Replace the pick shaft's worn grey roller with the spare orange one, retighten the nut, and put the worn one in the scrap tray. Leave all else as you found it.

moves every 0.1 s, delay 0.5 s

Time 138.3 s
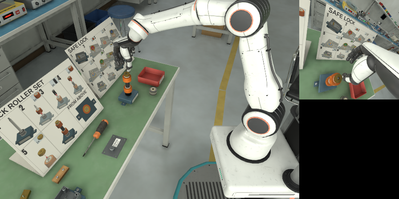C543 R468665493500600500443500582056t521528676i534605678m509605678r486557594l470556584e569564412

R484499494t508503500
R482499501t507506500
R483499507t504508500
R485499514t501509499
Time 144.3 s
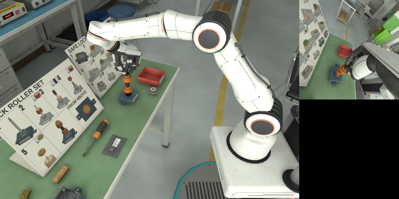C543 R470663479499600500567501575004t519556673i533579675m508585677r486561580l469559572e546578412

R502499500t502472504i501523503m501518502l500498506
Rt501473503i500510501m501510501
Rt500492501m500502500r500500503l500500503
Rt499501500
Rr500500503
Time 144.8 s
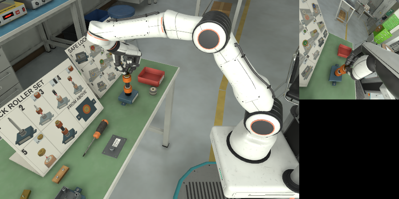C543 R470663479499600500567501574005t519556673i533580675m509586676r486560581l469559573e546578412

Rt500503500r500500502l501500502
R502499499r500499502
hold
Rr500499501
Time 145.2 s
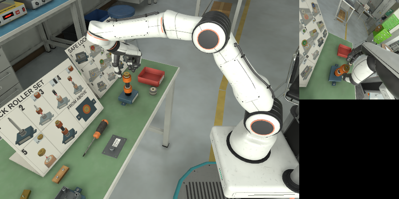C543 R471663479499600500567501574055t522526677i534603678m509603678r486558589l469556581e546578412

hold
hold
R501498500500492499500
R501498500500485499500
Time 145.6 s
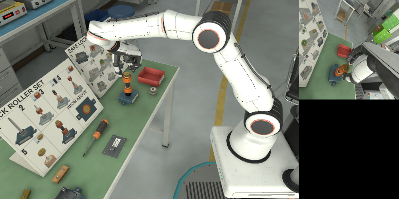C543 R471663479500600500567501574050t521531677i534602678m509602677r486558593l470556585e546578412

R501498499501482500500
R501498499501481501500
R501498499500482501500
R502498500500482500500
R501499499500482500500
R501498499500482501500
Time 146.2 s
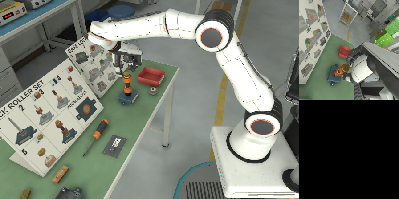C543 R471663479501600499559500581050t521531677i534602678m509602677r486557593l470556585e548575411

R502498500500482501500
R502498500501482501500
R501498499501482500500
R501498499500482500500
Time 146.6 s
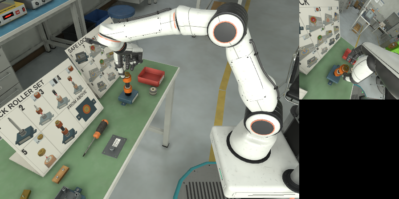C543 R471663479500600500537500593050t521531677i534602678m509602677r486557593l470556585e556570408

R501498500500482501500
R501498500500482501500
R501498500500482501500
R502499500500482501500
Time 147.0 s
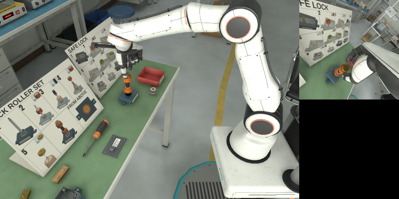C543 R471662479501600500510500599050t521531677i534602678m509602677r486557593l470556585e563565406

R502500500499482501500
R501499500499482501500
R501499500500482500500
R501499500500482500500
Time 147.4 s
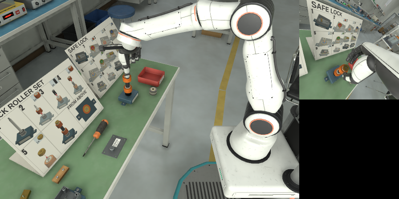C543 R471662479501600500479500598050t521531677i534602678m509602677r486557593l470556585e569563405

R501500499499483501500
R502500500499483501500
R501500500500482501500
R501500500500483501500t500503500i500498500m500498500
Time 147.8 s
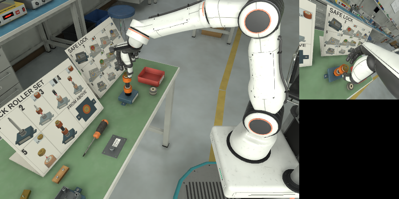C543 R471662479501600500456500590050t521531677i534602678m509602677r486557593l470556585e574561404

R501503500499487501500t500508500i500492500m500492500
R501505500499493501500t500512500i500489500m500489500
R501505500t500511500i500489500m500489500
Rt500510500i500488500m500489500
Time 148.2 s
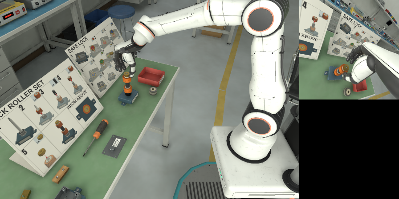C543 R471662479501600500431501572050t521531677i534602678m509602677r486557593l470556585e577560405

R500500499500500500500t500510500i500488500m500489500
Rt501507498i499498499m500499499r500500499l500500499
Rt502520493i498494496m500496496r500500496l501500496
Rt504533486i497487493m499490493r500500496
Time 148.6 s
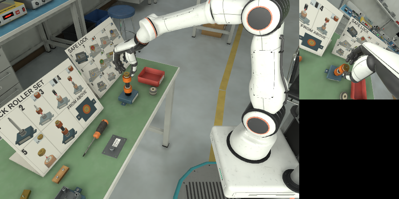C543 R471664479501600501418500557035t521538677i534595678m509595678r486557593l470556585e577561407

Rt505535485i497483493m499487493r500500496l501501496
R500498500500506501500t505536485i497480493m499484493r500500496l501501496
R500498500500513501500r500501496
R500498500500516500500i497481494r500501496l500501497
